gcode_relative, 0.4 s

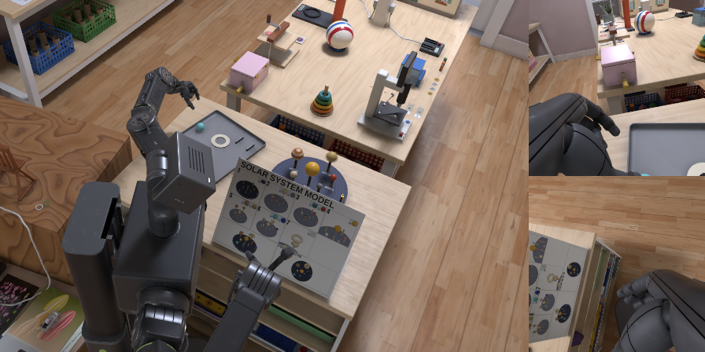R 269 -84 458, -30 83 -47, 54 -26 -80, 81, tips 13 -10 103, 18 89 104, 3 90 105, -11 90 102, -24 88 86. L 14 825 136, 49 -12 -86, -21 -98 2, 29, tips 13 -11 105, 13 -68 105, 6 -36 63, -8 -34 55, -18 -33 50. Base. Camera 207 -700 1444, 5 67 -74, 99 4 10

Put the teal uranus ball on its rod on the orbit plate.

T2 G91 G1 X6.6 Y-0.6 Z-57.1 A0.8 B0.1 C0.3 S28.7
